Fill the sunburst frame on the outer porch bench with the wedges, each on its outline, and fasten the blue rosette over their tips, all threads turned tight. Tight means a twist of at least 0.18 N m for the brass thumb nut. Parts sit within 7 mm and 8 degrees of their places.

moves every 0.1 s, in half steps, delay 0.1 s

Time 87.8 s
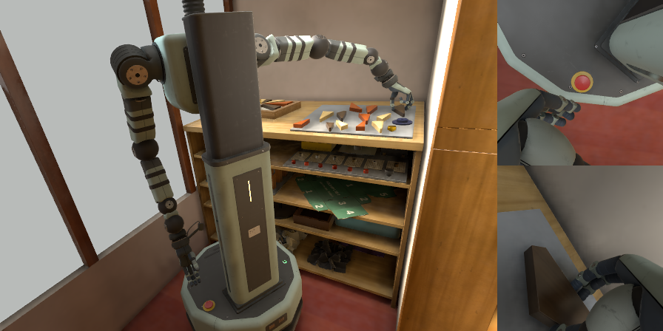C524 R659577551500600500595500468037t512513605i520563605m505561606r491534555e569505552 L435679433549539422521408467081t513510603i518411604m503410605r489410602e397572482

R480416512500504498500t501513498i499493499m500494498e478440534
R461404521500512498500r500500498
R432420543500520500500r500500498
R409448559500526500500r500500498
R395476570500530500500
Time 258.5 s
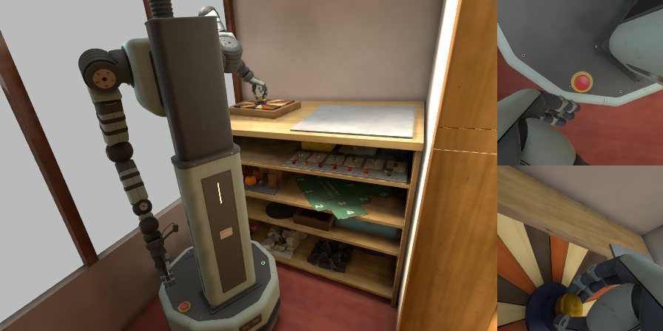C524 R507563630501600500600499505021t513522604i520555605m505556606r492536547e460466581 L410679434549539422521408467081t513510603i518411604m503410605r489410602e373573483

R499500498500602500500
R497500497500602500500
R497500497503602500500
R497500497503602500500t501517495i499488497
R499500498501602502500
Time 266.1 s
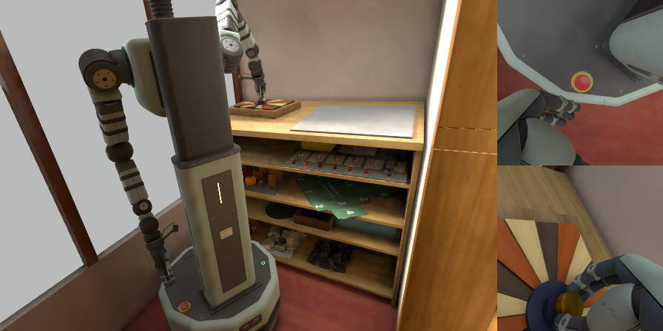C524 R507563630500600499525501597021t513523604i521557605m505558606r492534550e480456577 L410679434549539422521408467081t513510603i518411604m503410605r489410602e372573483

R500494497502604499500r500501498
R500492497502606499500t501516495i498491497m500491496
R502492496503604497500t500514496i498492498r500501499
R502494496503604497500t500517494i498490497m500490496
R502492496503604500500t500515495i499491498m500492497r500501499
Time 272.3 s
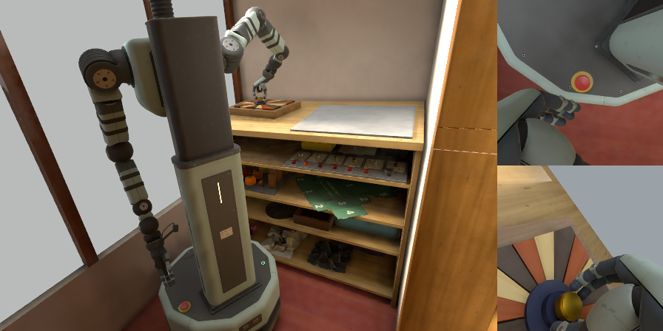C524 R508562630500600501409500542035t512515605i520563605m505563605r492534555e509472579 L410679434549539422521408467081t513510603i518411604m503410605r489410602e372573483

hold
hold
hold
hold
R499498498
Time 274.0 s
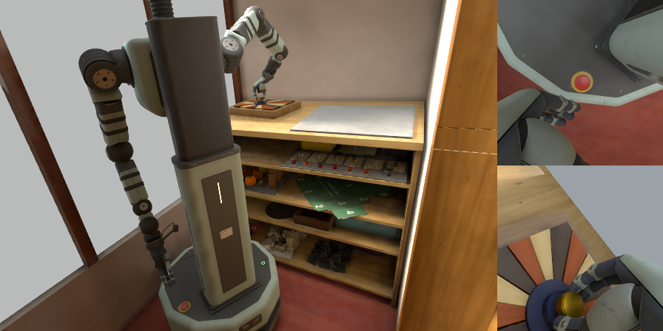C524 R507563630500600499415500552024t512521605i520557606m505557606r492534555e507470579 L410679434549539422521408467081t513510603i518411604m503410605r489410602e372573483

R500496497502600499500t501513497i499493499m500493498
R500496497502602499500i499492498m500492497r500500498
R502496499502602499500t501513497r500500498
R502496499502602499500t501512497i499493498r500500498
R500494497503602497500m500493498r500500498
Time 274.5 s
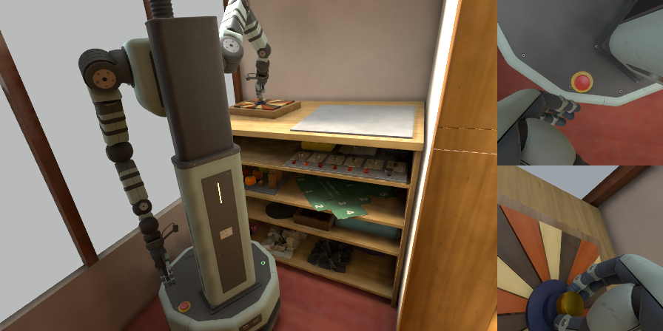C524 R507563630499600499495501600021t513522604i520556605m505557605r492534551e493458576 L410679434549539422521408467081t513510603i518411604m503410605r489410602e372573483

R500494497503602497500r500500498
R502494499502602499500
R502494499502604499500t501514496i499493498m499492497r500501498
R502494499502604499500t501513496m499493497
R503494497503604497500
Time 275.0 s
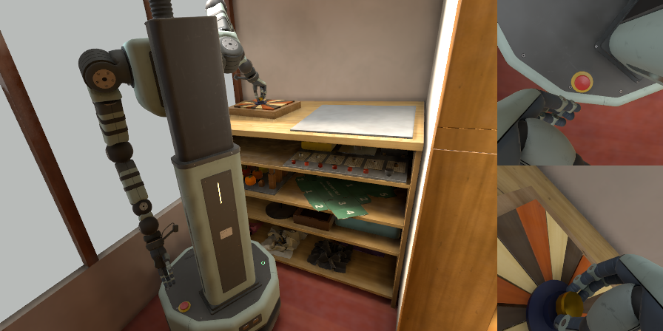C524 R507563630500600499577501564021t513522604i520556605m505557606r492535548e469458577 L410679434549539422521408467081t513510603i518411604m503410605r489410602e372573483

R503494497503604497500r500501499
R503494497503604497500t502514496m500493497
R502494496502604499500t502517495i499492498m500492497
R503494495502604499500t502519495m500491497
R503494495502602499500
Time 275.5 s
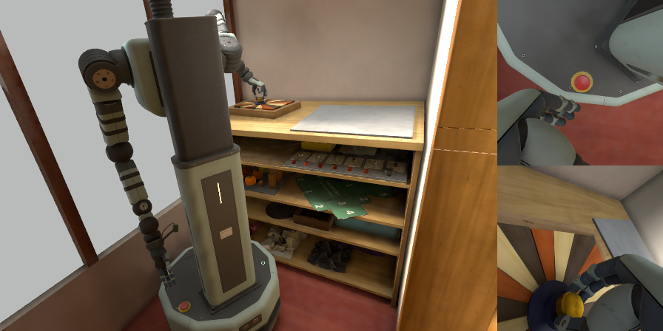C524 R507563630500600499597500475021t512522604i520555605m505556605r492536547e465468583 L410679434549539422521408467081t513510603i518411604m503410605r489410602e372573483

R502494496502602499500
R500496494502602499500t503519494
R502496493503602500500
R502496493503602500500
R502496493500602500500
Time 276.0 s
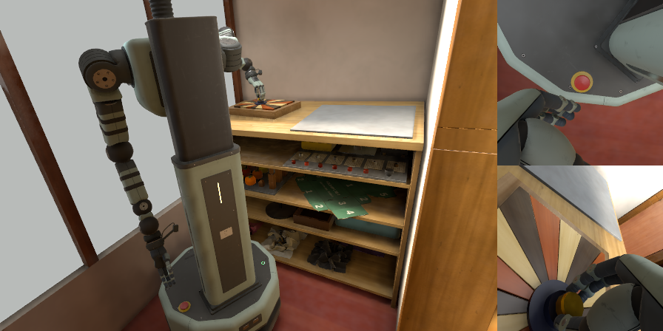C524 R507563630500600500538500408021t513522605i521555605m505556606r492536547e474485591 L410679434549539422521408467081t513510603i518411604m503410605r489410602e372573483

R500496494500602500500
R500496494503602500500
R502496493503602500500
R502496493501596502500
R500496494500562500500
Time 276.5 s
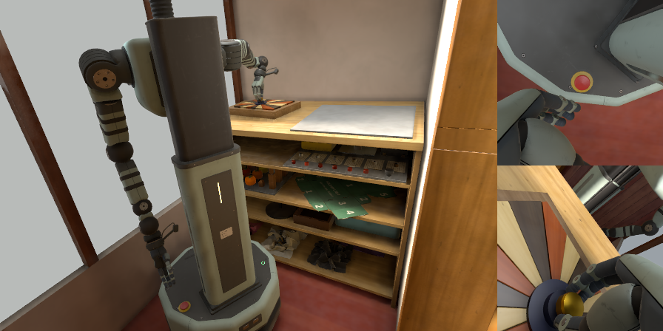C524 R507563630501600500456500410020t513522604i520555605m505556606r492536547e489500593 L410679434549539422521408467081t513510603i518411604m503410605r489410602e372573483

hold
hold
Rt502511497i499495499m500494498
Rt500504499i500498499m500498499
Rt500499500i500501500m500501500
hold
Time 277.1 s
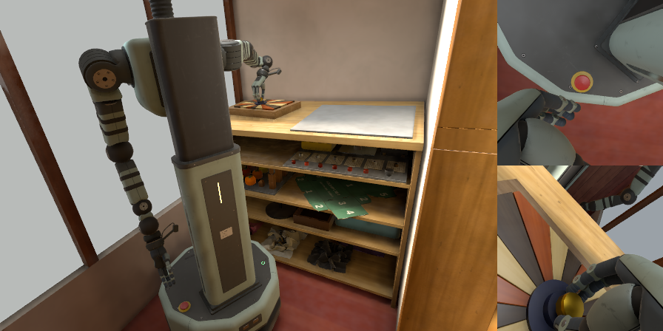C524 R507563630500600499434500425023t512521605i521556605m505557606r492536547e493501592 L410679434549539422521408467081t513510603i518411604m503410605r489410602e372573483

Ri500501500m500501500
Rt501500500i500501500m500501500
Rt501498500i500503500m500503500
Rt501494500i500506500m500506500r500499502
Rm500505500r500499504
Rt500497500r500498505
Rr500499505
Ri499501500r500499504
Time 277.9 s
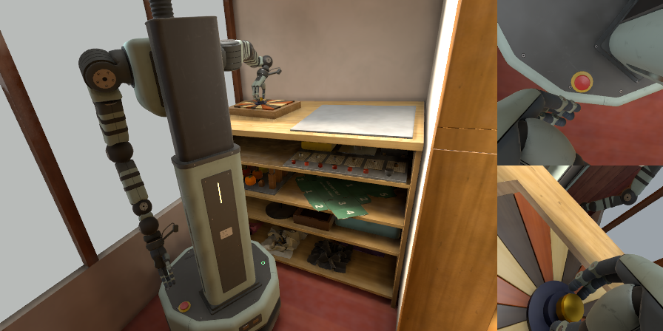C524 R507563630500600500434500425035t513515605i521562605m505563606r492534551e493501592 L410679434549539422521408467081t513510603i518411604m503410605r489410602e372573483

R499498496500492500500r500500503
R499498496500454500500e481482503
R500496497500412500500
R497496497500390500500
R497496497498384501500
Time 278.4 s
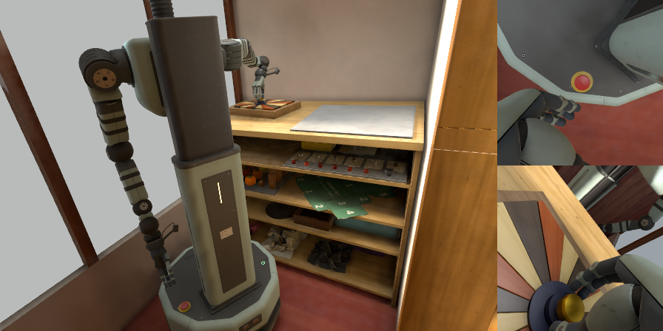C524 R508563630500600500461500408036t513515605i520563605m505564606r492534555e489498592 L411679434549539422521408467081t513510603i518411604m503410605r489410602e373572482

R499496498498384501500
R500496497500386500500
R500496497500386500500
R500496497499386498500
R500496497499384498500e450428466
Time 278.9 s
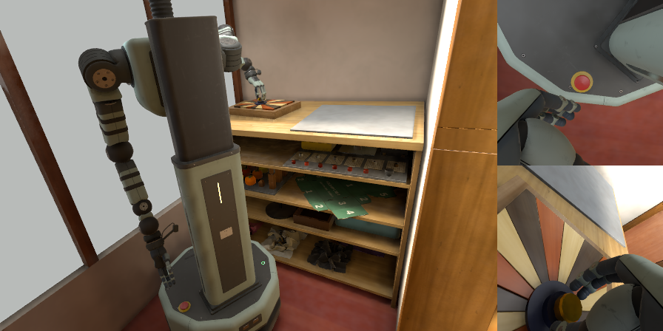C524 R507563630500600500561501421036t513515605i520563605m505564606r492534555e472481590 L410679434549539422521408467081t513510603i518411604m503410605r489410602e373573482

R500496497500384500500
R499498496500386500500
R500498497500386500500
R500498497500386500500
R500498497500386500500
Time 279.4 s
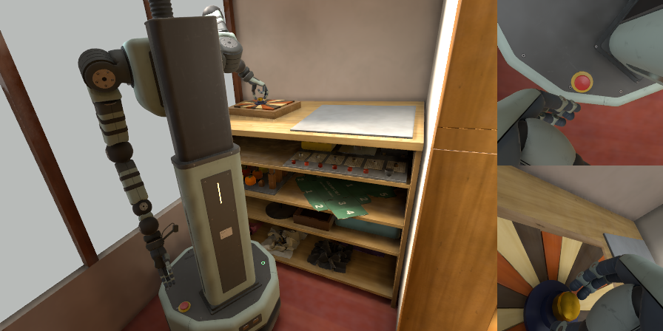C524 R507563630500600500599500514036t513515605i520563605m505564606r492534555e464464580 L410679434549539422521408467081t513510603i518411604m503410605r489410602e373573483

R500498497499386498500
R502500499499388498500
R503500497500394500500
R503500497500396500500
R502500499500394500500
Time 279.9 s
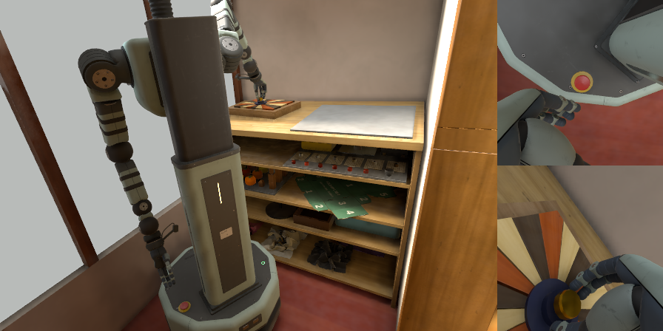C524 R507563629500600500541500591036t513515605i520563605m505564606r492534555e478456576 L410679434549539422521408467081t513510603i518411604m503410605r489410602e373573483

R500498500498390501500
R499498498498386501500
R499498498500382500500
R499500498500382500500
R499500496498386501500
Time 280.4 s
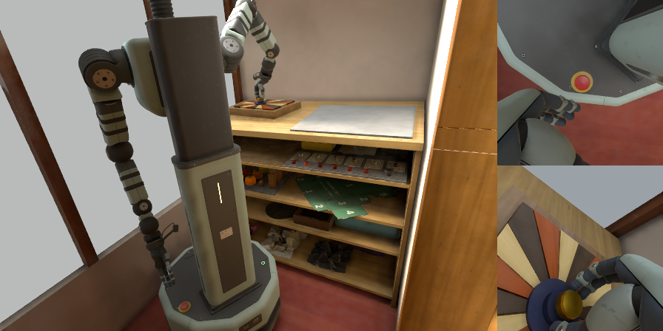C524 R507563630500600500445500583036t513515605i520563605m505564606r492534555e502462577 L410679434549539422521408467081t513510603i518411604m503410605r489410602e373573483

R499498496500422500500
R502498496500468500500
hold
hold
hold
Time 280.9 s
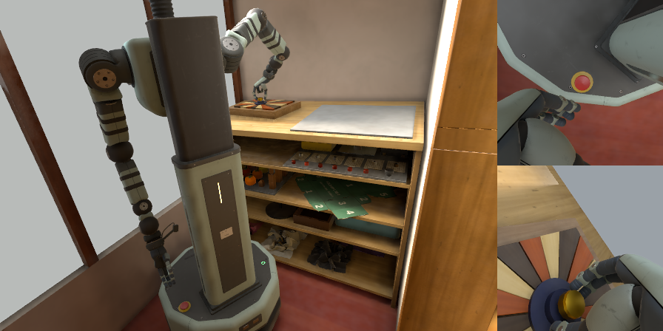C524 R508563629500600500409500541036t513515605i520563605m505564606r492534555e510472579 L410679434549539422521408467081t513510603i518411604m503410605r489410602e373573483

R499498498
R499498498t500503500i500497500m500496500
R497498500500502500500t500506500i500495500m500494500
R496500501500504500500i500495500
R497500500500504500500t500505500i500495500m500494499
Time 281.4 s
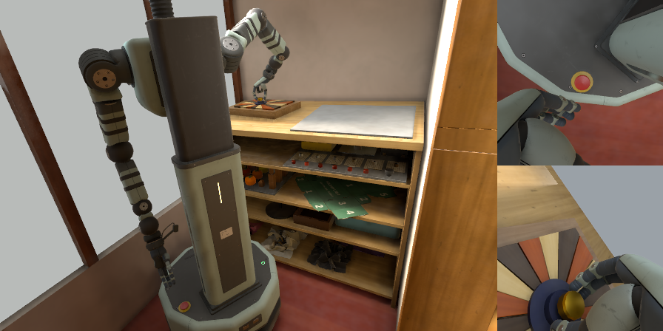C524 R508563630500600500409500542031t513517605i520561605m505561606r492534555e509472579 L410679434549539422521408467081t513510603i518411604m503410605r489410602e373573483

R499498498500506500500t500505500i500495500m500494499
R502498499500510500500t500500499i500495500m500499500
R500498497500526500500t500505499i500498500m500497499
R500498497502560499500t501513496i499495498m500494497r500500498
R500498497502590499500t501515496i499495498m500493497
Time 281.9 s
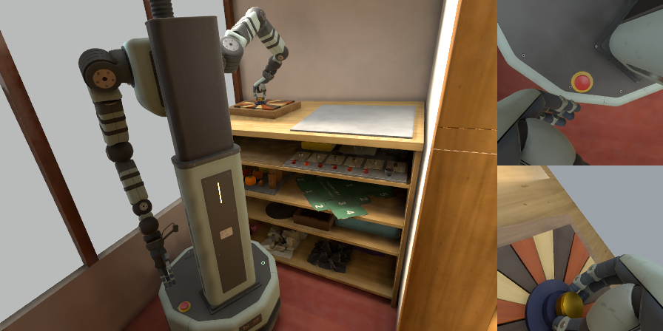C524 R507563630500600500414500551024t513520604i520556606m505557606r492534555e508471579 L410679434549539422521408467081t513510603i518411604m503410605r489410602e373573483

R500496497502602499500t501513497i499494498r500500497
R500496497502602499500t501515496i499492498m500493498
R500496497502600499500t502516495m500491497r500500498
R500494497502600499500t502517495i499491497r500500498
R500494497502602499500r500500498
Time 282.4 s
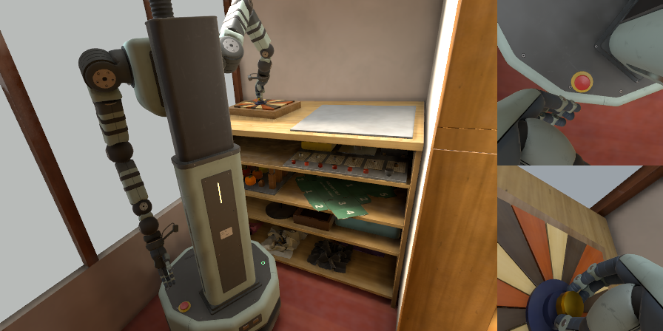C524 R507563630500600499484500599021t513522604i520557605m505556605r492534552e494458576 L410679434549539422521408467081t513510603i518411604m503410605r489410602e373573483

R499494498502602499500t502518495i498490497r500500498
R500494500503602500500r500500498
R502494499503604500500
R502494499502604499500
R502494499502604499500r500501499
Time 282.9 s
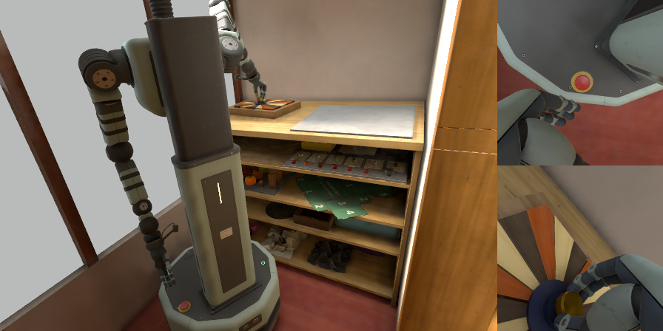C524 R507564630499600500562501578021t513523604i520556605m506556605r492534549e471458577 L410679434549539422521408467081t513510603i518411604m503410605r489410602e373573483

R502492499502604499500
R502494499502604499500
R503494497502604499500
R503494497502602499500r500501499
R503494497502602499500
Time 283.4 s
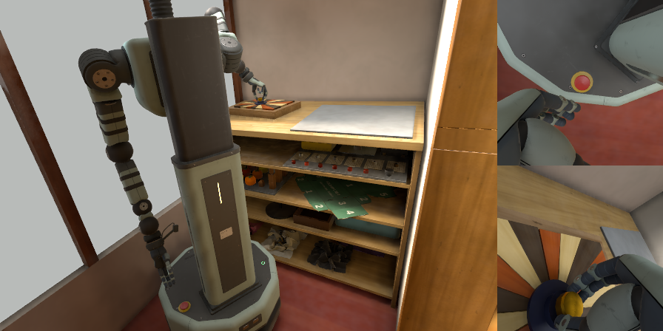C524 R507563630500600500599500486021t512522604i520556605m506556605r492535548e466468583 L410679434549539422521408467081t513510603i518411604m503410605r489410602e373573483

R502494496502602499500
R502494496502604499500
R503494495502604499500
R502496493503602500500t506518494m499490496
R499496496500500500500t509519494i499492498
